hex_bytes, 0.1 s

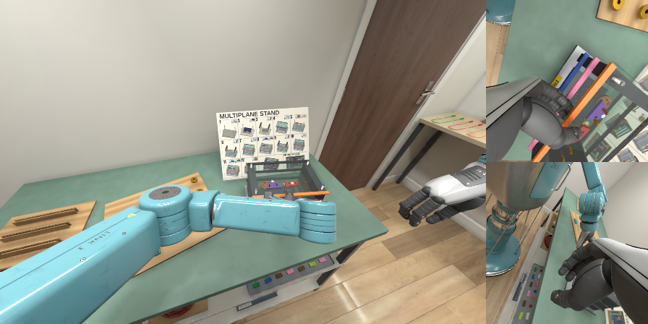R 390 326 204, 0 100 0, -100 0 4, 26, tips 16 26 125, 24 67 126, 6 68 126. L 135 413 342, 11 19 98, 4 -98 18, 20, tips 15 -29 124, 23 -64 125, 7 -65 125. Base. Head 4 39. Camera 558, 0 63 77, 100 0 0

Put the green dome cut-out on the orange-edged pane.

800800800800800800B988008008008008008008008008008047FC7ED800800800C8C800800800800800800800800800800800800800800
